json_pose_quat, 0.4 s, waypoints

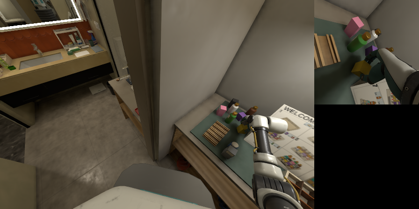R 539 -507 74, -1 -16 -99, 100 -2 0, 39, tips 15 19 124, 24 74 125, 6 74 125, -10 41 57, -21 40 52. Base. Camera 70 10 717, 65 13 -75, 20 -98 0
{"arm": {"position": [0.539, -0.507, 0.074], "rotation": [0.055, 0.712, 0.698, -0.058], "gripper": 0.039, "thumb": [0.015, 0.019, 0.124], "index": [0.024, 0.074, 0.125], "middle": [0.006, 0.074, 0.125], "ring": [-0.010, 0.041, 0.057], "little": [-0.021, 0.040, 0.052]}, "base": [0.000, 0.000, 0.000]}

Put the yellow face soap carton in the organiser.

{"arm": {"position": [0.538, -0.483, 0.133], "rotation": [0.048, 0.777, 0.625, -0.063], "gripper": 0.024, "thumb": [0.016, 0.028, 0.123], "index": [0.024, 0.070, 0.125], "middle": [0.006, 0.070, 0.124], "ring": [-0.010, 0.042, 0.056], "little": [-0.021, 0.041, 0.051]}}
